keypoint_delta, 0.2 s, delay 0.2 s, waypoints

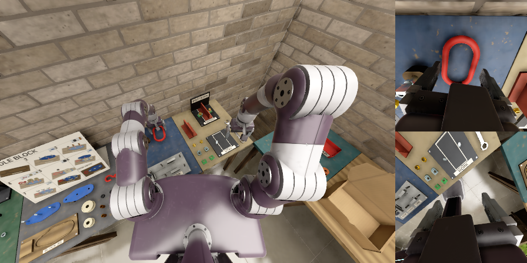R 202 596 348, 0 100 0, 100 0 2, 94. L -297 839 540, 1 100 -1, 94 0 33, 94. Base. Camera 883, 0 85 53, 100 0 0

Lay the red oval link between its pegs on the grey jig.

R501500500499500500499500500 L499508497 B500500500
